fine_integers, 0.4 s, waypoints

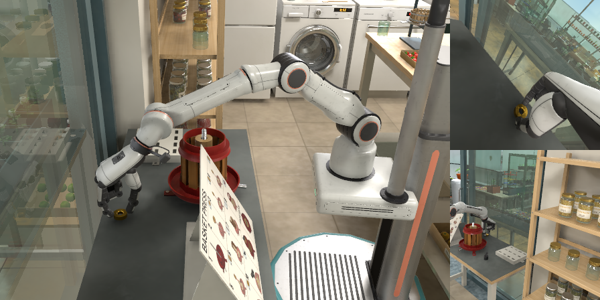R 783 391 34, 0 0 -100, 88 47 0, 18, tips 21 38 176, 22 93 178, 9 62 91, -14 59 81, -31 59 74. Base. Camera 388 1469 870, 7 -87 -49, -99 -10 2
78330,39141,3446,16112,26941,31,1821,2139,3803,17592,2202,9299,17752,935,6210,9080,-1374,5891,8091,-3057,5883,7362,0,0,0

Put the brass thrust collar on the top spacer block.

76323,37712,13064,16529,26636,82,358,2231,4911,17350,2309,8405,17536,933,6251,8983,-1476,6067,7993,-3021,5915,7302,-4,1,0
